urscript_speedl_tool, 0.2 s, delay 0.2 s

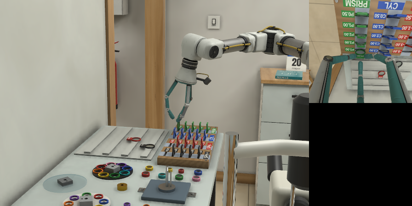R 86 466 1659, -21 98 3, -62 -11 -77, 21, tips 0 -20 199, 15 10 199, -11 7 198. Base. Camera 542, 0 24 97, 100 0 0

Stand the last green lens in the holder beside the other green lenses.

speedl(in_tool([0.006, -0.002, 0.025, 0.00, 0.00, 0.00]), a=5)
rq_move(246)
set_thumb([0.000, 0.000, 0.000])
set_index([0.000, 0.000, 0.000])
set_middle([0.000, 0.000, 0.000])
set_base([0.000, 0.000, 0.00])
